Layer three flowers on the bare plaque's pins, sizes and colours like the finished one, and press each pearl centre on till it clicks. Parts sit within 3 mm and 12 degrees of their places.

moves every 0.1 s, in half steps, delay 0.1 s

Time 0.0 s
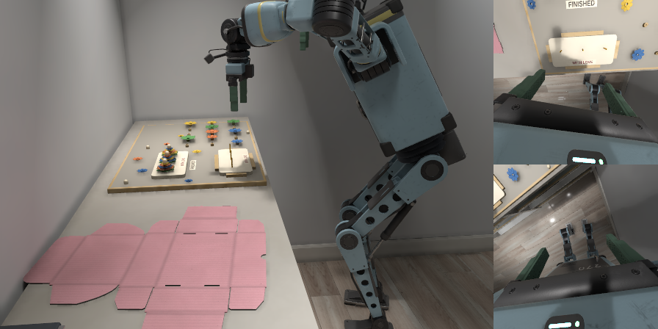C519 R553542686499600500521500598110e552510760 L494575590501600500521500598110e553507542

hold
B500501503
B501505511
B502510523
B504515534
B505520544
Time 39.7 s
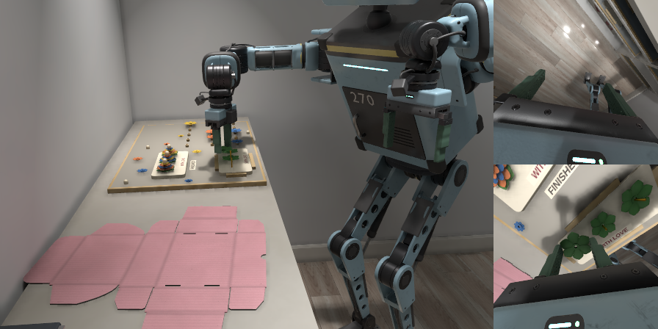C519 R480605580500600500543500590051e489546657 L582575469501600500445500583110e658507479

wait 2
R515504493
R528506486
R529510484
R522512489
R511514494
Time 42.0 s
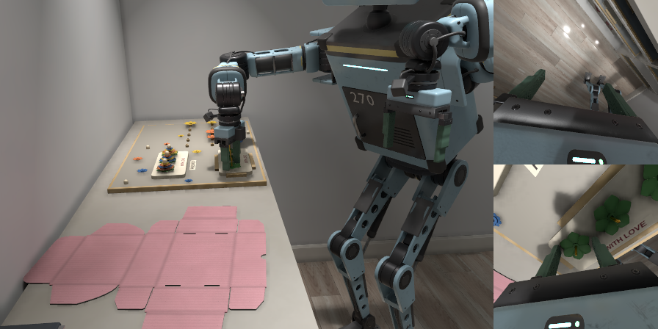C519 R487617577500600500542500591059e489552654 L582575469501600500445500583110e658507479

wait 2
R500474500
R497450507500500500504e498470511
R488446533500498500500e499466535
R478458565
R469478590
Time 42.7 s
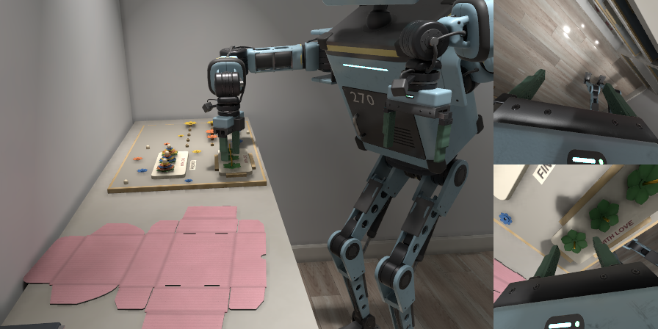C519 R486610578500600500542500591063e489548657 L582575469501600500445500583110e658507479

R465496601500498500500
R466504605
R466504605500498500500
R464504605500496500500
R464504605e532494581
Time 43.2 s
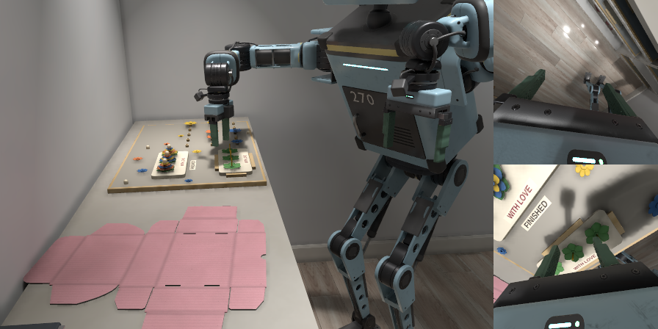C519 R476606606500600500541500591063e493547682 L582575469501600500445500583110e658507479

R464504605502496500500e535494575
R464504605e539494572
R464504607500498500500
R464504605500496500500
R464502605
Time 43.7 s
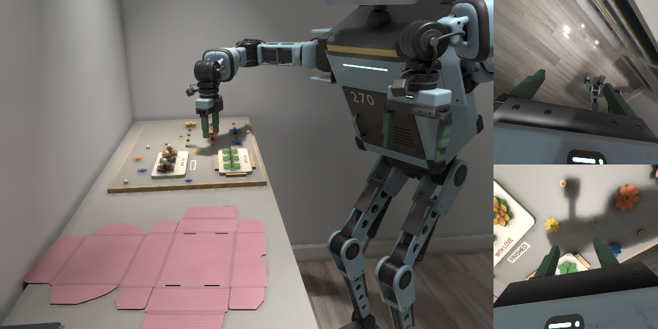C519 R466608635500600500538500593063e503546704 L582575469501600500445500583110e658507479

R464504605500498500500
R464504605500496500500
R464504605
R464504605500498502500
R464504605500496502500
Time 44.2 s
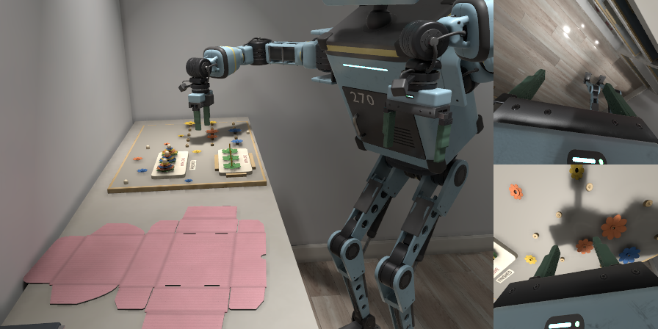C519 R456609664500600500535500594063e514546716 L582575469501600500445500583110e658507479

R463502603
R463504603502498500500
R464504605500498500500
R466504605500496500500
R465504601
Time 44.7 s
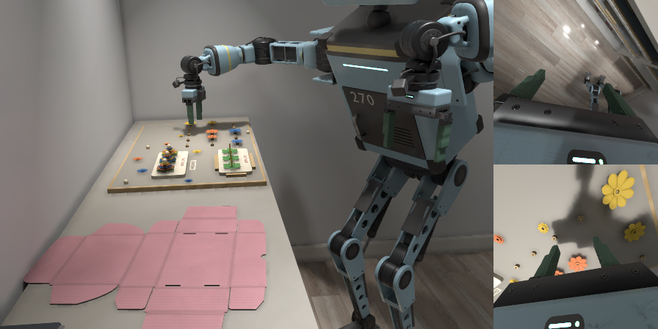C519 R446610693500600500532500595063e518546720 L582575469501600500445500583110e658507479

R467504592
R474504573
R481502549
R490500522500498502500
R497500507
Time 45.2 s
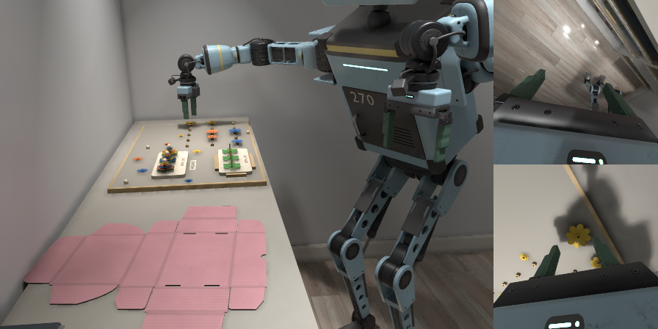C519 R438611715501600500531500595063e515547718 L582575469501600500445500583110e658507479

hold
hold
hold
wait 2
R500512500
R500526502
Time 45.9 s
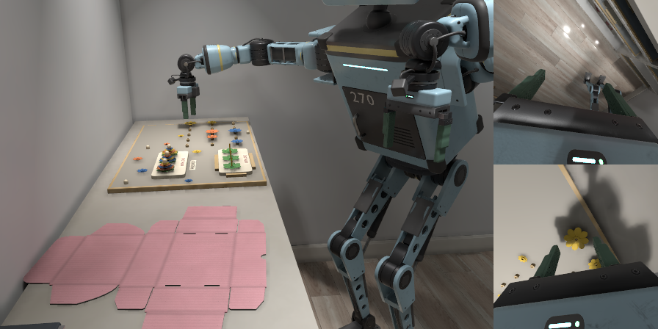C519 R438611716500600500530500595063e515547718 L582575469501600500445500583110e658507479

R500530502
R500528500
R500520500
R500512500
R500506500
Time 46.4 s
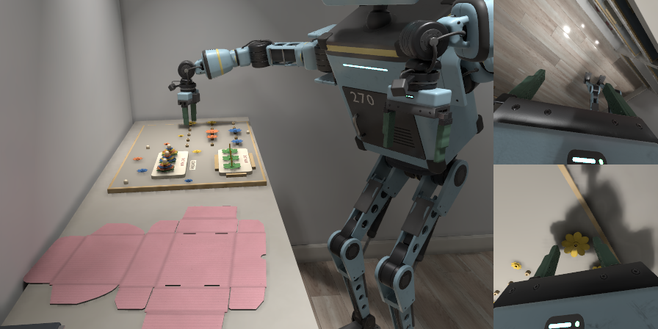C519 R438617716500600500530500595063e515548717 L582575469501600500445500583110e658507479

hold
hold
R500500500500500500484
hold
hold
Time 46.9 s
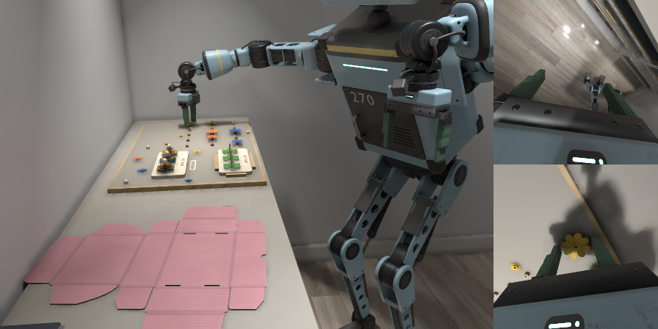C519 R438618716500600500530500595051e514548717 L582575469501600500445500583110e658507479

hold
hold
R500500500500500500496
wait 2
R500482498
R501464494
R511448473500502500500
R522442447
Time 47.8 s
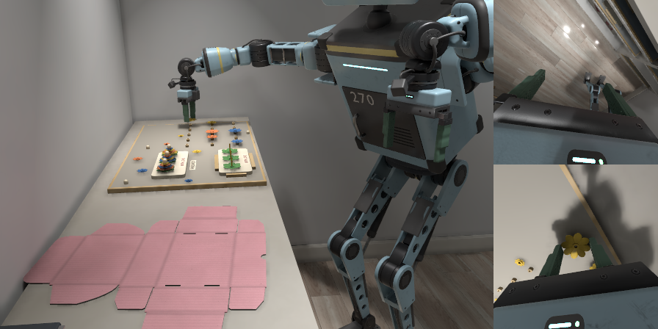C519 R438613715500600500530500595050e515547717 L582575469501600500445500583110e658507479

R532456422
R539476407502502498500
R541490398500504498500
R541498398
R541502398500504498500
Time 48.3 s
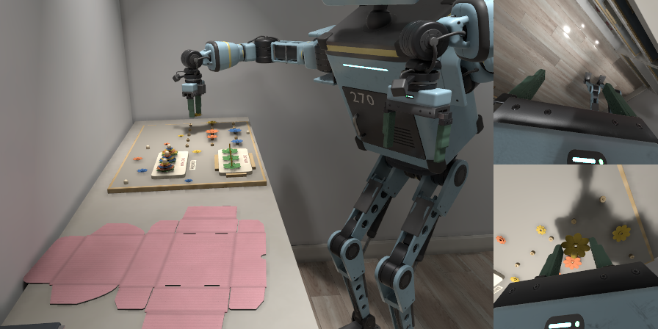C519 R448605692500600500533500594050e520545722 L582575469501600500445500583110e658507479

R541502396
R541500396500504500500
R541500396
R541500396500504498500
R541500398500504498500e465502468
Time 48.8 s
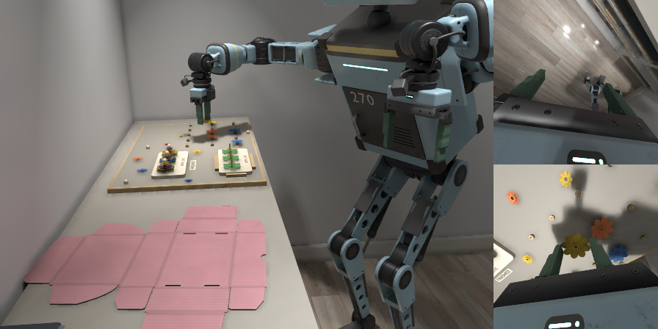C519 R459605663500600501536500593050e516546718 L582575469501600500445500583110e658507479

R541502398498504500500e464500462
R539500397498504500500
R541500398
R541500398500502500500
R540502402500502500500
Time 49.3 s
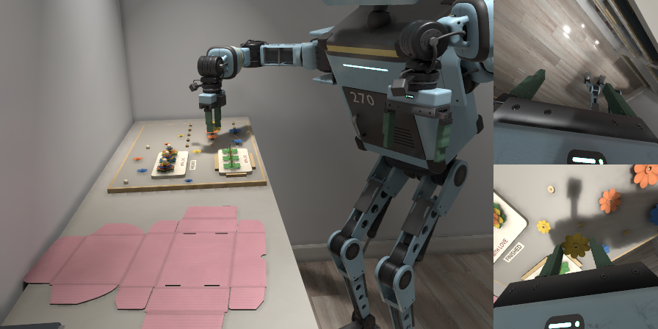C519 R470605635500600500539500592050e506548707 L582575469501600500445500583110e658507479

R535500409500502500500
R526498427e471502449
R519500449e480494461
R509500476e490494480
R503500495500502498500e497500495
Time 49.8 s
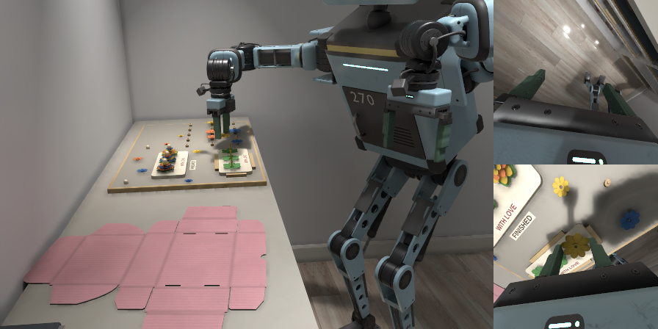C519 R478605616500600500540500592050e497549692 L582575469501600500445500583110e658507479

R500500500
hold
R500500500
hold
hold
R513504495
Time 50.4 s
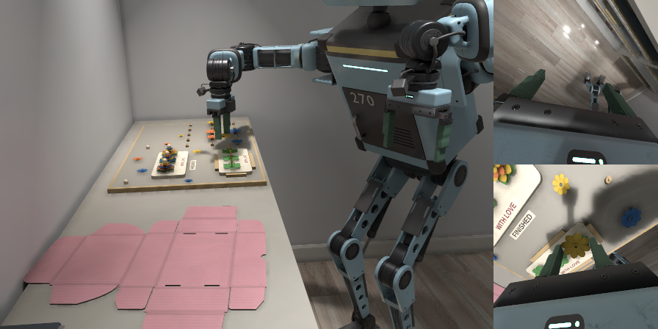C519 R478605616500600500541500591050e496549691 L582575469501600500445500583110e658508479

R526508489
R526510489
R519512492
R509514496
R502516500
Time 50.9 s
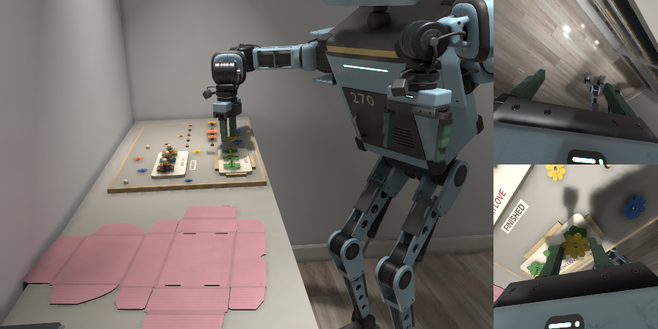C519 R484607614500600500541500591050e496550690 L582575469501600500445500583110e658508479

R500516500
R500518500
R500524500
R498530500
R500528500
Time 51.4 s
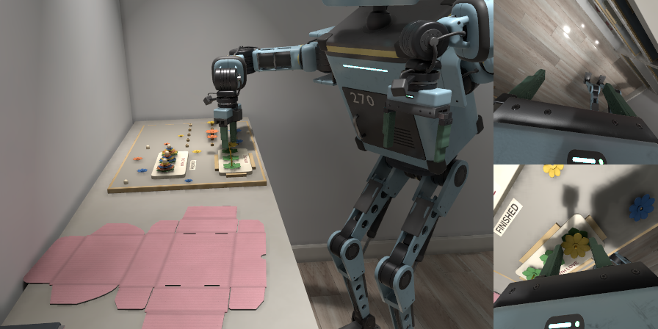C519 R484612614500600500541500591050e496552690 L582575469501600500445500583110e658508479

R500518500
R500508500
hold
hold
R500500500500500500510
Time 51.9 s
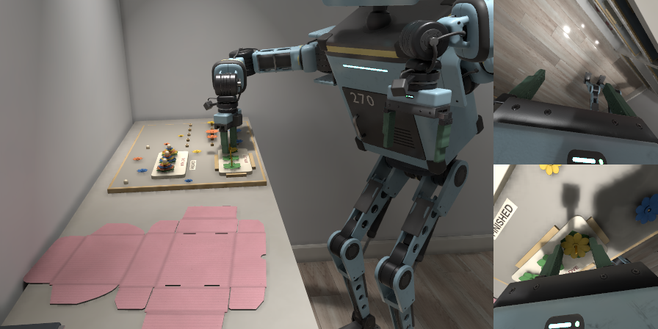C519 R484616614500600500541500591050e496553690 L582575469501600500445500583110e658508479

R500500500500500500508
hold
hold
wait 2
R500476500
R501456506500500500505
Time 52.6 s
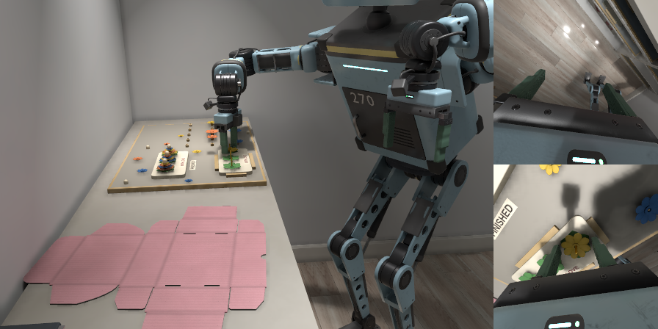C519 R484616614500600500541500591058e496553690 L582575469501600500445500583110e658508479

R501452535500498500500
R503464565
R503482589500498500500
R504498601500496500500
R505508605500494500500
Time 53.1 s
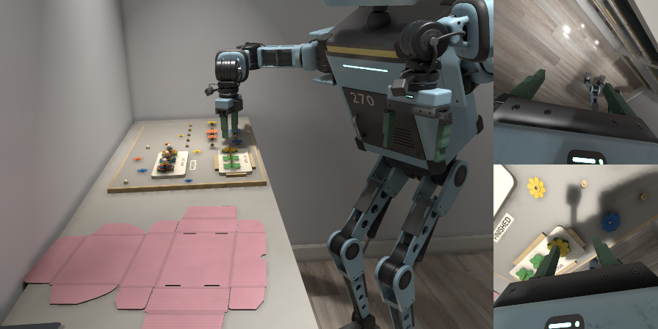C519 R484606626500600500539500592063e502549702 L582575469501600500445500583110e658508479

R505508605500494500500
R505508605500494500500
R504508603500494500500
R504508603502494500500
R502506604502496500500
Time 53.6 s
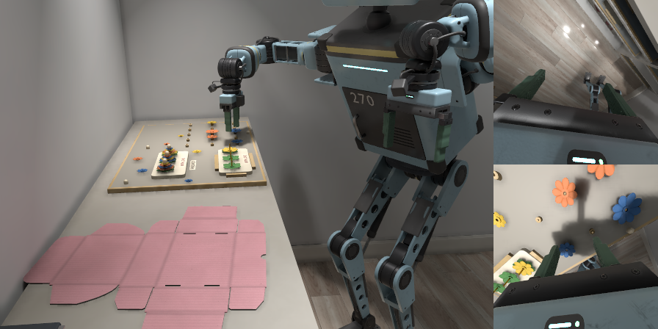C519 R485609657500600499534501594063e522546723 L582575469501600500445500583110e658508479

R501506600500496500500
R504506593e568490533
R504506571500498500500
R501504547
R501502524
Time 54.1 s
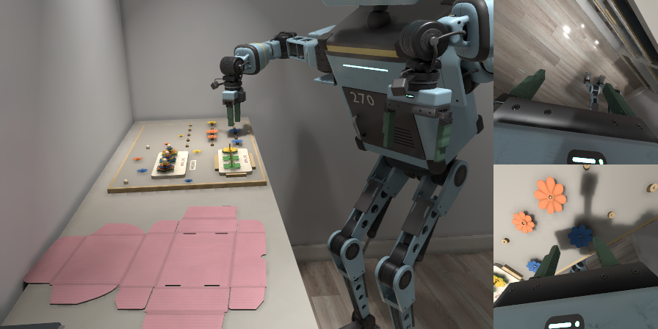C519 R486611681500600499531501595063e540542734 L582574469501600500445500583110e658507479

hold
hold
hold
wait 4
R500514498
R501526496
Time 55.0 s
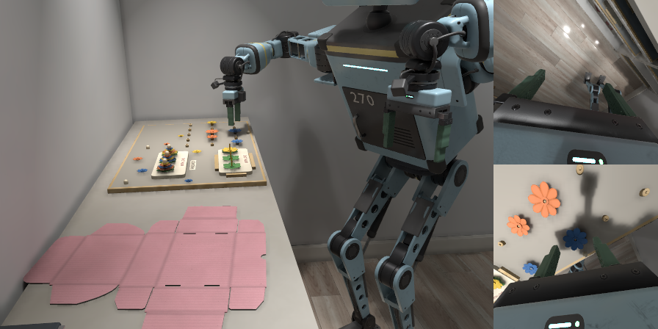C519 R486611683500600500531500595063e542541734 L582575469501600500445500583110e658507479

R502530498
R500526500
R500520500
R500512500
R500506500
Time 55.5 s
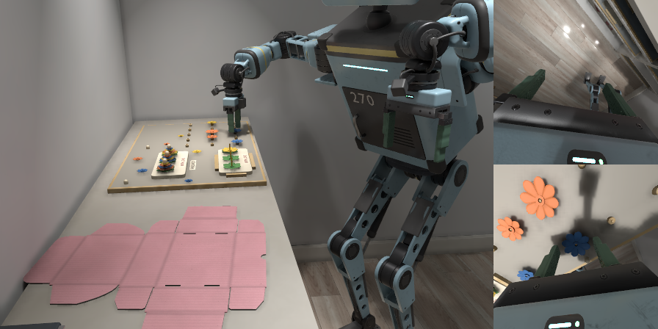C519 R486617682500600500531500595063e541541734 L582575469501600500445500583110e658507479

hold
hold
R500500500500500500484
hold
hold
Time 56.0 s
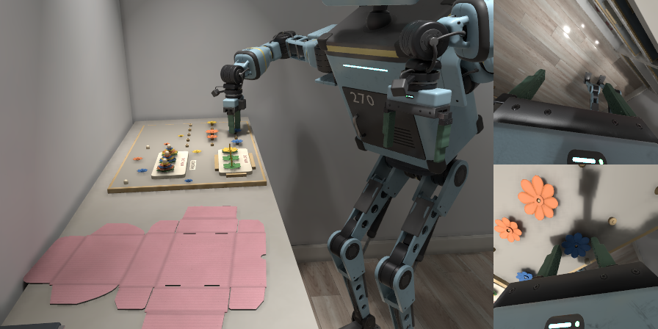C519 R486618682500600500531500595051e540541734 L582575469501600500445500583110e658507479

hold
hold
R500500500500500500496
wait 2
R500486500
R499470496
R500452480
R498444458
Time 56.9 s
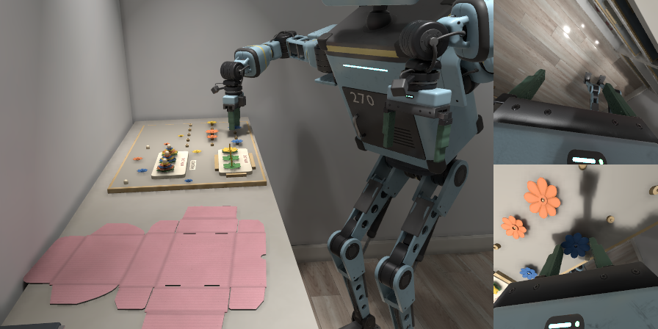C519 R486615682500600500531500595050e541541734 L582575469501600500445500583110e658507479

R494456430502502500500
R492472410502504500500
R493488402500504500500
R492496400498504500500
R492500400500504500500
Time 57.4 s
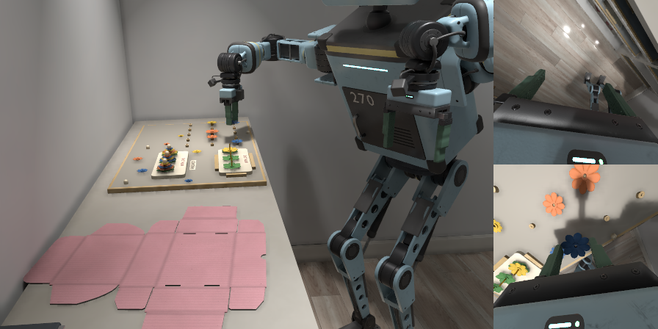C519 R484605660500600500533500594050e527543727 L582575469501600500445500583110e658507479

R492500400500504500500
R492500400498504500500e430512432
R492500400498506500500e432502424
R492500400e437506421
R492500400500504500500e442512416
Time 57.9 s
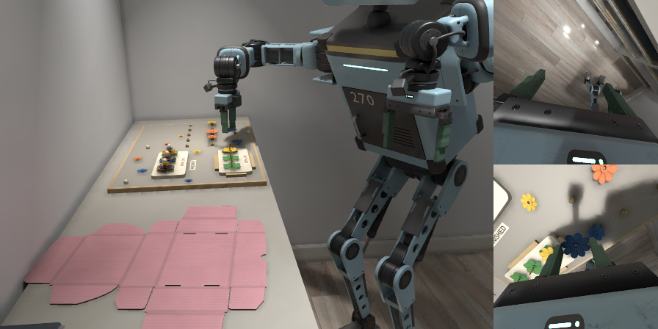C519 R483605635500600500537500593050e507547709 L582575469501600500445500583110e658507479

R492500400500504500500e448508410
R493500402500504500500
R494500405
R493500414498502500500
R495500434
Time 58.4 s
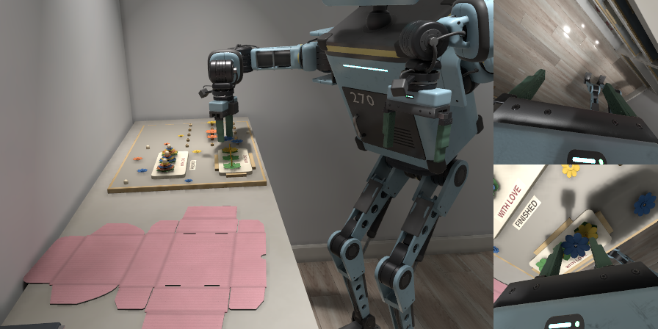C519 R481605605500600501540499591050e494550684 L582575469501600500445500583110e658507479

R495500456
R498500478
R501500494500502500500
R500500500
hold
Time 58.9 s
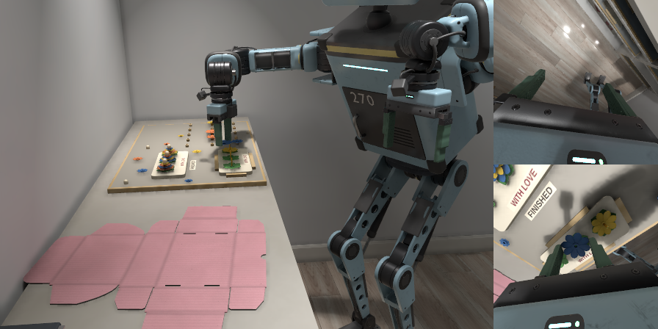C519 R480605597500600500542500591050e491550674 L582575469501600500445500583110e658507479

hold
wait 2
R513504495
R524508489
R524510489
R519512492
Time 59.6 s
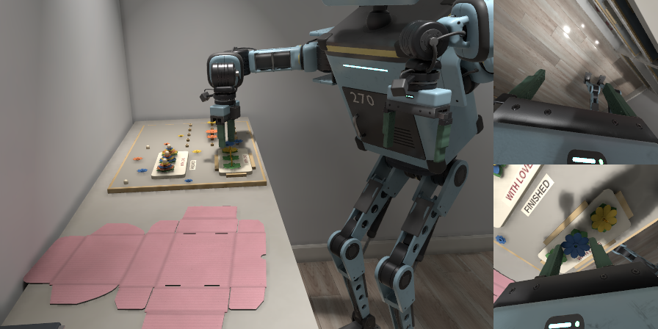C519 R483606596500600500542500591050e491551674 L582575469501600500445500583110e658508479

R509514496
R502516500
R500516500
R500518500
R500524500
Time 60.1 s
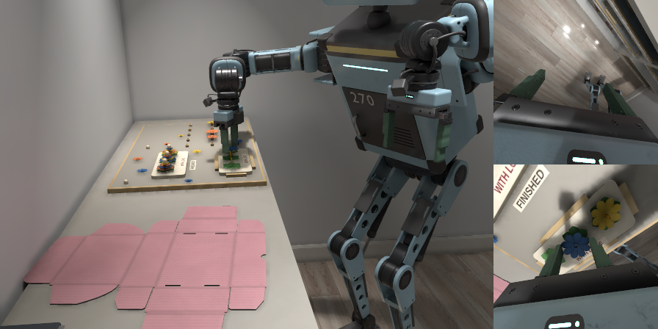C519 R485609595500600500542500591050e491553673 L582575469501600500445500583110e658508479

R500530500
R500526500
R500518500
R500510500
hold
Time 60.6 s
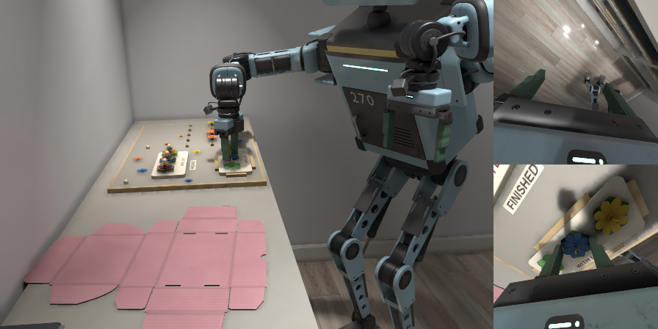C519 R485616595500600500542500591051e491556673 L582575469501600500445500583110e658508479

hold
R500500500500500500510
R500500500500500500508
hold
R500498500
hold
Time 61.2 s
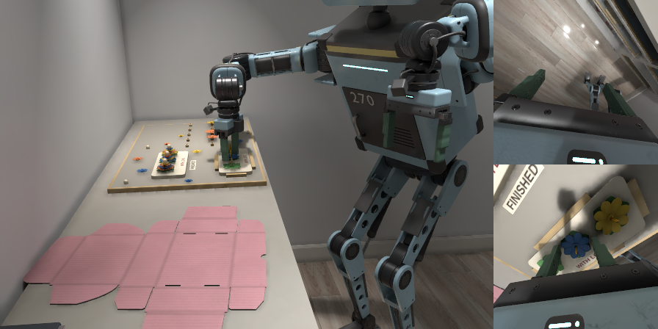C519 R485616595500600500542500591058e491556672 L582575469501600500445500583110e658508479

hold
hold
hold
R500478500
R499458506500500500505
R492454532500498500500
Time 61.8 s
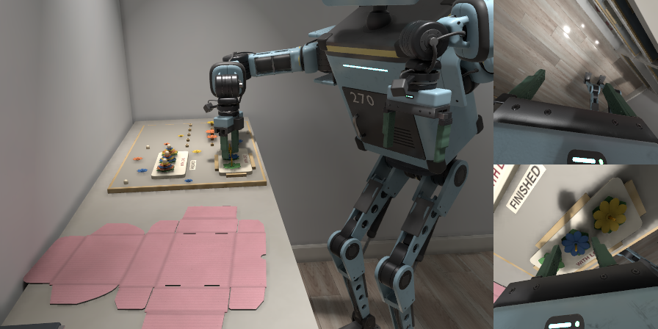C519 R485614595500600500542500591058e491555673 L582575469501600500445500583110e658508479

R485462560
R479480582500498500500e521480575
R476498594500496500500
R477506598500496500500
R477506598500496500500
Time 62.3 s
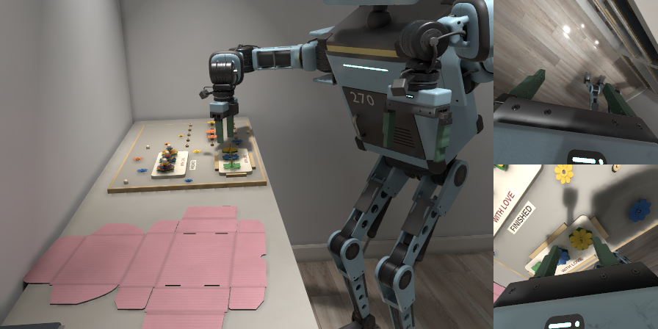C519 R480607615500600500539500592063e495550689 L582575469501600500445500583110e658507479

R477504598500496500500
R477506598500496500500
R476506596502496500500
R476506596502496500500
R477506598500494500500
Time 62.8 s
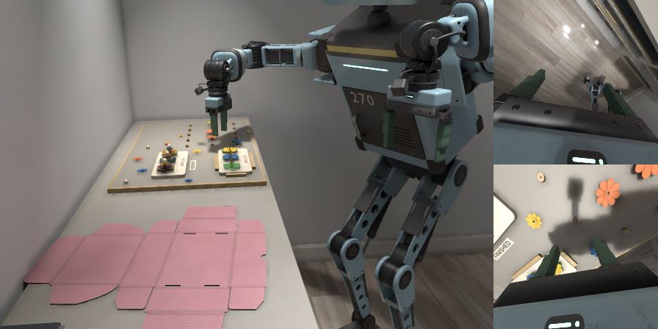C519 R474608641500600500536500593063e507549709 L582575469501600500445500583110e658507479

R475504599
R475504599500496500500
R476506596500496500500
R477506592
R480504584502498500500
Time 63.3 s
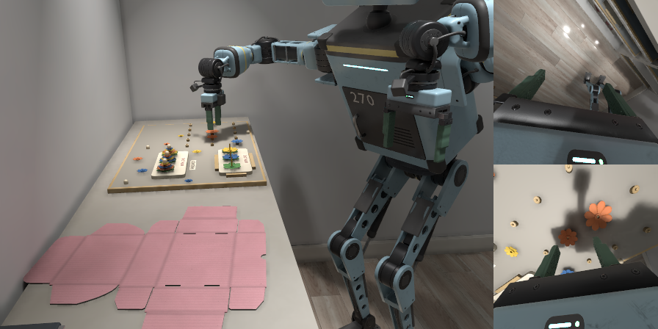C519 R467610666500600499532501595063e521546722 L582575469501600500445500583110e658507479

R482502565
R488502543500498500500
R494502522
hold
R500500500
